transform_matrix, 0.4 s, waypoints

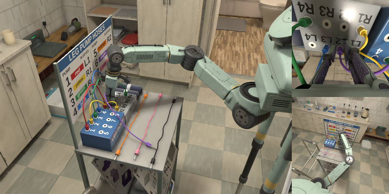R 859 -83 94, 17 1 -98, -7 100 0, 22. Camera 479 859 858, 17 -78 -60, -98 -20 -1
matrix: -0.982 -0.071 0.172 0.859 -0.070 0.997 0.014 -0.083 -0.173 0.002 -0.985 0.094; gripper: 0.022

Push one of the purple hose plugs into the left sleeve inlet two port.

matrix: -0.982 -0.074 0.176 0.811 -0.074 0.997 0.007 -0.080 -0.176 -0.006 -0.984 0.118
